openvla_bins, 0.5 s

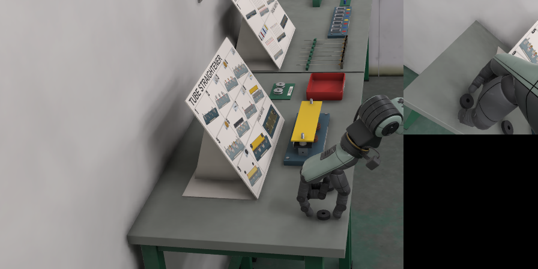R 274 171 1521, 11 88 46, -96 -2 27, 24, tips 20 26 149, 20 87 150, 8 52 87, -13 48 78. Base. Camera 1749, -11 -88 -46

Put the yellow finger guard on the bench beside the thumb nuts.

126 114 121 128 128 128 55 128 128 128 128 128 128 128 129 129 128 128 128 128 128 128
